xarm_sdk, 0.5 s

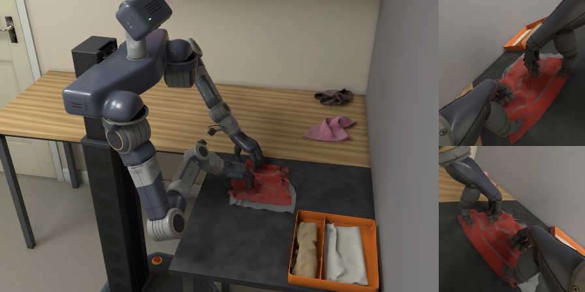R 323 126 26, 14 20 -97, 88 43 22, 46, tips 13 16 124, 21 78 125, 4 78 126, -13 78 122, -28 81 109. L 323 251 24, 14 -12 -98, -94 30 -17, 46, tips 14 -17 125, 21 -77 125, 4 -78 125, -12 -79 122, -27 -80 109. Base. Camera 689 -1295 1129, -25 81 -54, 96 29 -1
right.set_servo_cartesian([322.8, 125.7, 26.5, 167.2, -6.7, 117.5])
right.set_gripper_position(410)
right.move_thumb(13.3, 16.5, 124.1)
right.move_index(21.1, 77.8, 125.4)
right.move_middle(3.8, 77.8, 125.6)
right.move_ring(-12.5, 78.0, 122.1)
right.move_little(-27.7, 80.7, 108.9)
left.set_servo_cartesian([323.3, 250.6, 23.7, -170.2, -3.9, -108.6])
left.set_gripper_position(406)
left.move_thumb(14.2, -16.6, 124.6)
left.move_index(21.2, -77.3, 125.3)
left.move_middle(4.3, -77.6, 124.9)
left.move_ring(-12.4, -78.5, 121.9)
left.move_little(-27.2, -80.3, 109.0)
base.move(0.0, 0.0, 0.0)

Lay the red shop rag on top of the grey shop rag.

right.set_servo_cartesian([325.6, 119.6, 41.0, 168.8, -5.8, 116.8])
right.set_gripper_position(417)
right.move_thumb(14.8, 16.2, 124.8)
right.move_index(21.2, 77.3, 125.1)
right.move_middle(3.8, 77.7, 125.5)
right.move_ring(-12.6, 77.8, 122.1)
right.move_little(-27.6, 81.0, 108.9)
left.set_servo_cartesian([326.1, 249.9, 32.7, -170.9, -3.6, -108.0])
left.set_gripper_position(412)
left.move_thumb(15.2, -15.6, 124.7)
left.move_index(21.2, -76.5, 125.3)
left.move_middle(4.4, -77.6, 124.9)
left.move_ring(-12.4, -78.9, 121.9)
left.move_little(-27.2, -80.7, 109.0)
base.move(0.1, 0.0, 0.0)
